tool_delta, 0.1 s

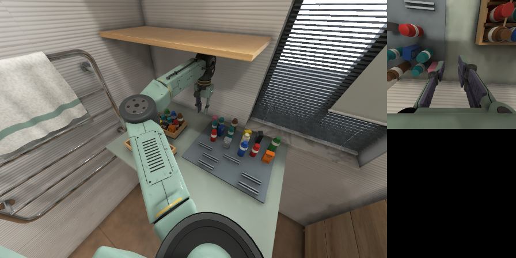R 49 414 587, -1 100 -1, -88 0 48, 30. Base. Camera 546, 0 69 72, 100 0 0

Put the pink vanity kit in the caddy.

R464465503500499498500 B500500500
